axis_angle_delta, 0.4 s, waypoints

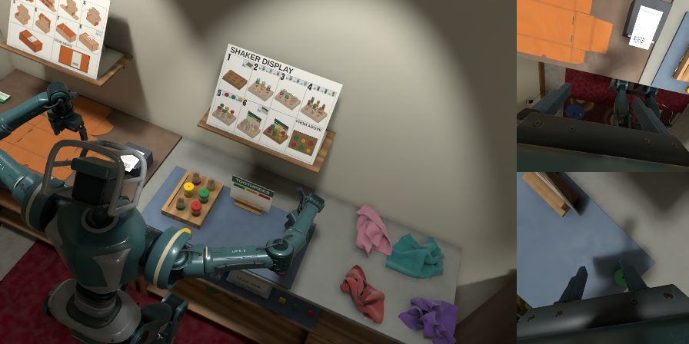R 528 -481 79, 14 23 -96, 83 -55 -1, 58. L 332 361 302, 0 0 -100, 0 -100 0, 110. Base. Camera -507 -572 1566, 62 16 -77, 39 -91 12

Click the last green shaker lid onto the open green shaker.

right position: 0.8 -5.3 -1.6; rotation: -0.24 -0.12 0.96 2.3
left position: 0.0 -0.1 0.0
base: 0.0 0.0 0.0
